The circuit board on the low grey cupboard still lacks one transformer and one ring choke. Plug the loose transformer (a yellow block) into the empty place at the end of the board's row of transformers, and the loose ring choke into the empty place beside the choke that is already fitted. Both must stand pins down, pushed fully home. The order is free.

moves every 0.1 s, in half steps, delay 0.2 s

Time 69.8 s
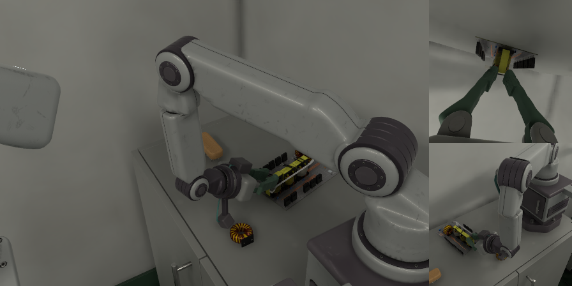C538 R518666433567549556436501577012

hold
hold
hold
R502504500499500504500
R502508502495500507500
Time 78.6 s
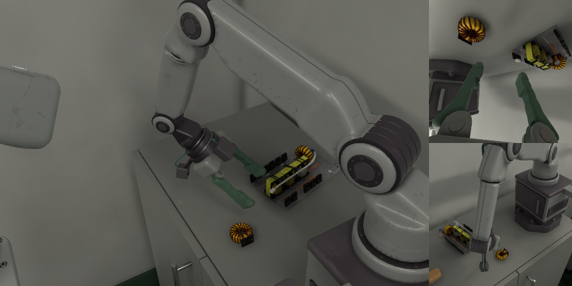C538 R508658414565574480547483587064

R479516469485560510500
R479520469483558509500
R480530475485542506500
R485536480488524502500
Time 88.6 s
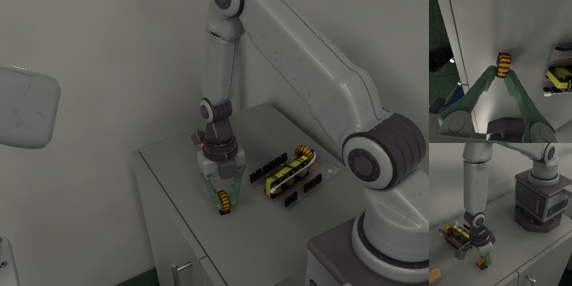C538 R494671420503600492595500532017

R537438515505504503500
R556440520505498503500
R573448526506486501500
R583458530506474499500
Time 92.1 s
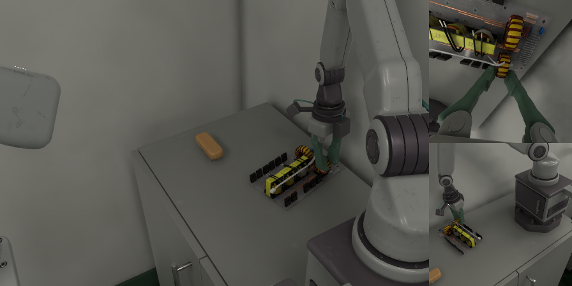C538 R551670446505600494577500564017

R498510500
R498514500
R498518500
R498520500
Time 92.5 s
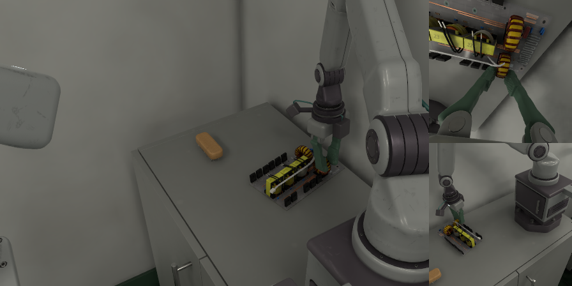C538 R551670446505600494577500564017

R498520500
R498518500
hold
hold
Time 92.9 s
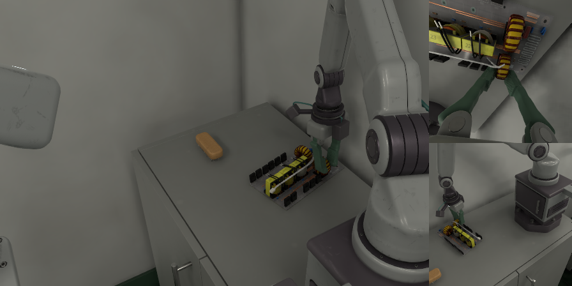C538 R551671446505600494577500564018

R500508500
R500502500
R500498500
R500492500
R500488500
R500486500
hold
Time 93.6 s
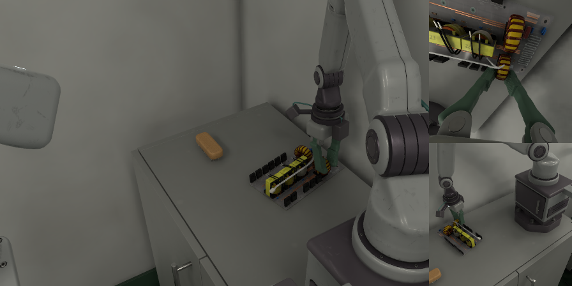C538 R551671446505600494577500564017

hold
hold
R500502500
R500506500500500500510
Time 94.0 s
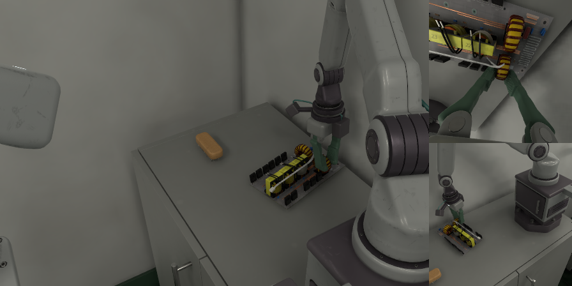C538 R551670446505600494577500564017

R500506500500500500508
hold
hold
R498496500
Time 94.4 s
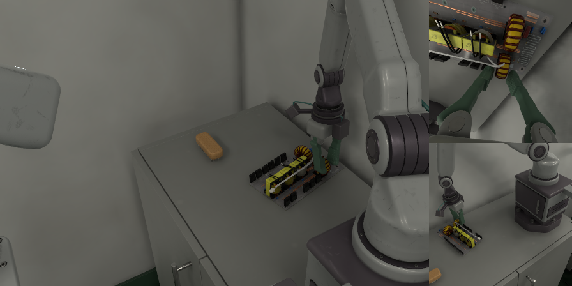C538 R551671446505600494577500564025

R498476502
R498454502
R498440500
R498434500500500500540
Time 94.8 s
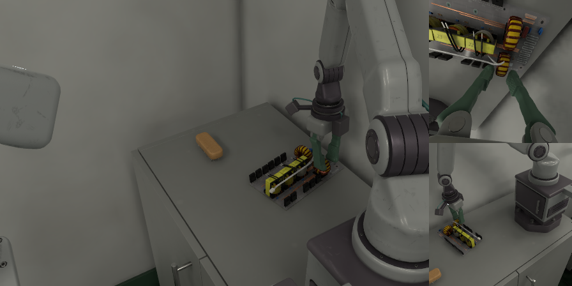C538 R551666446505600494577500564025

R500430500500500500540
R500436500500500500540
R500462500
R500488500
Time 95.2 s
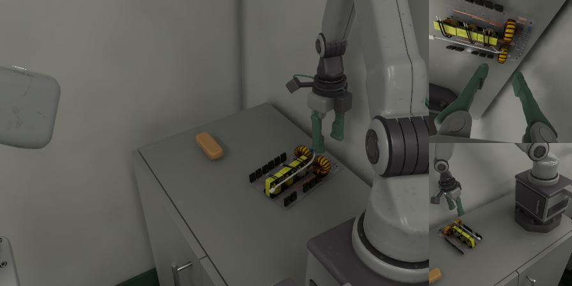C538 R551651446505600495577499564066

hold
hold
hold
hold
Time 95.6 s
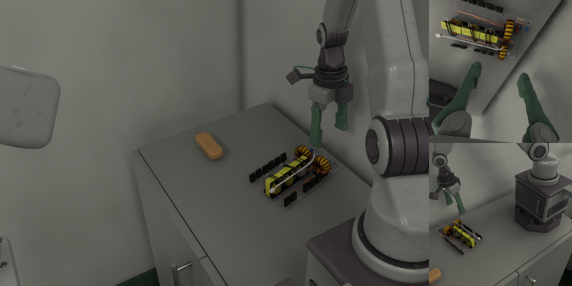C538 R551650446505600494577500564070

hold
hold
hold
hold
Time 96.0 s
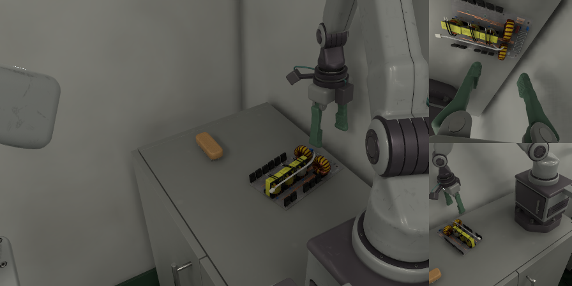C538 R551650446505600494577500564070

hold
hold
hold
hold
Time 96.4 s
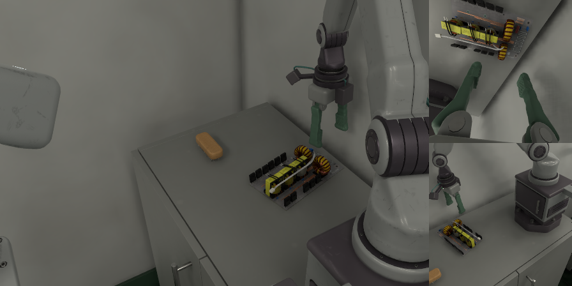C538 R551650446505600494577500564070

done
